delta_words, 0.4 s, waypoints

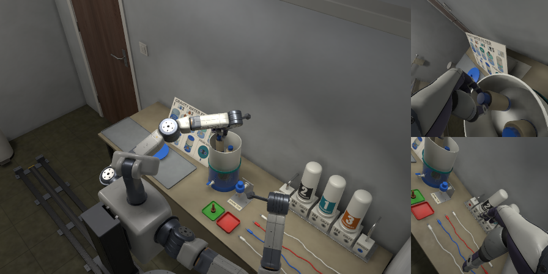R 264 1116 781, 0 100 0, 37 0 93, 96, tips 15 -12 123, 21 106 124, 4 106 125, -13 107 122, -28 104 102. L 66 1196 1320, -13 99 -6, 54 1 -84, 12, tips 15 -28 124, 15 -65 125, 6 -45 63, -10 -43 56, -22 -42 51. Base. Camera 1519, -1 67 74, 100 1 0

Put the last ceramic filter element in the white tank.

R right 0 tipaway 0t500500500 L down 4 near 1 tipleft 2 close 12t501489497i501511497m500500500r500501501l500500500 B500500500
